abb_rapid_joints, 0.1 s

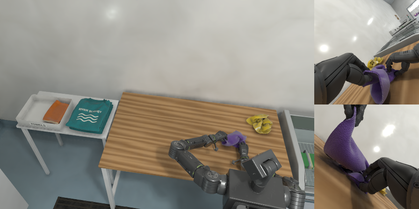R joints 43 22 -82 80 -50 -57 109, 619 -36 29, 76 7 -64, 64 6 77, 17, tips 13 22 104, 18 53 105, 3 50 106, -11 53 102, -23 54 92. L joints 71 48 -98 93 70 7 11, 593 84 118, 35 -52 -78, -58 54 -61, 0, tips 12 -31 105, 18 -41 105, 2 -43 107, -11 -39 102, -24 -40 92. Torso joints 731. Base. Camera -635 396 1651, 68 12 -72, 20 -98 3
T_ROB_R: MoveAbsJ [42.6,21.8,-82.3,79.7,-50.4,-56.9,109.1], vmax, fine, tool0;
T_ROB_R: g_MoveTo 17.1;
T_ROB_R: Set_thumb [13.1,21.8,104.2];
T_ROB_R: Set_index [17.7,52.7,105.5];
T_ROB_R: Set_middle [2.9,50.3,105.7];
T_ROB_R: Set_ring [-10.5,53.0,102.3];
T_ROB_R: Set_little [-23.3,54.5,91.7];
T_ROB_L: MoveAbsJ [70.6,47.6,-98.3,92.6,70.1,6.9,11.0], vmax, fine, tool0;
T_ROB_L: g_MoveTo 0.0;
T_ROB_L: Set_thumb [12.1,-30.7,104.7];
T_ROB_L: Set_index [17.8,-41.4,105.3];
T_ROB_L: Set_middle [1.8,-43.0,106.5];
T_ROB_L: Set_ring [-11.1,-38.7,102.1];
T_ROB_L: Set_little [-23.5,-40.2,92.0];
Set_torso [730.9];
Set_base [0.0,0.0,0.0];

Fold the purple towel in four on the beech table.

T_ROB_R: MoveAbsJ [42.5,21.8,-82.3,79.3,-50.7,-56.7,109.5], vmax, fine, tool0;
T_ROB_R: g_MoveTo 9.1;
T_ROB_R: Set_thumb [13.1,25.8,104.2];
T_ROB_R: Set_index [17.7,47.2,105.5];
T_ROB_R: Set_middle [2.9,44.4,104.7];
T_ROB_R: Set_ring [-10.5,48.1,102.3];
T_ROB_R: Set_little [-23.2,49.5,91.7];
T_ROB_L: MoveAbsJ [70.6,47.6,-98.2,92.6,70.2,6.9,11.0], vmax, fine, tool0;
T_ROB_L: Set_thumb [16.6,-64.1,86.3];
T_ROB_L: Set_index [15.3,-22.6,95.7];
T_ROB_L: Set_middle [3.9,-30.9,99.7];
T_ROB_L: Set_ring [-10.9,-39.1,101.7];
T_ROB_L: Set_little [-23.4,-40.9,92.0];
Set_base [0.0,0.1,0.0];
